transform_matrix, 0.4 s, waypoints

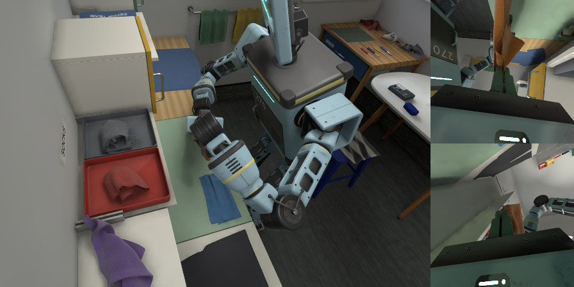R 390 0 196, 34 93 -11, -92 35 17, 2. L 416 69 389, -24 -75 -62, 95 -31 0, 3. Base. Camera 657 667 1012, -30 -59 -75, -93 35 10
right matrix: -0.195 -0.921 0.337 0.390 -0.046 0.352 0.935 0.000 -0.980 0.167 -0.111 0.196; gripper: 0.002
left matrix: 0.193 0.951 -0.240 0.416 0.589 -0.308 -0.747 0.069 -0.785 0.003 -0.620 0.389; gripper: 0.003
base: 0.000 0.000 0.000

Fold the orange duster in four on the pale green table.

right matrix: -0.227 -0.876 0.426 0.400 -0.207 0.471 0.858 -0.007 -0.952 0.106 -0.288 0.203; gripper: 0.000
left matrix: 0.158 0.964 -0.215 0.418 0.573 -0.267 -0.775 0.077 -0.804 -0.001 -0.594 0.383; gripper: 0.005
